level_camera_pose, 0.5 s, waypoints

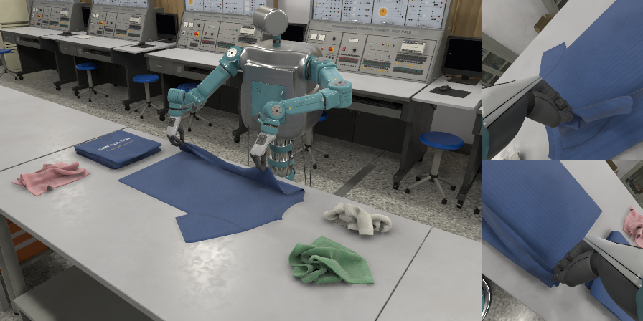R -285 735 1771, 26 90 34, -53 43 -73, 0, tips 15 36 125, 22 49 125, 8 52 126. L 75 685 1409, 15 97 20, 57 -24 78, 0, tips 15 -36 125, 21 -48 125, 4 -47 125. Base. Camera 1598, 0 42 91, 100 0 0
R429684693526590534447543427000t500500500i500500500m500500500 L519671602515597520557476578000t500500500i500500500m500500500 B500500500

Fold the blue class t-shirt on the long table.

R426688689529588539448548430000t504539481i496476487m497488493 L511684592515597520557475578000t505464481i496524487m502512493
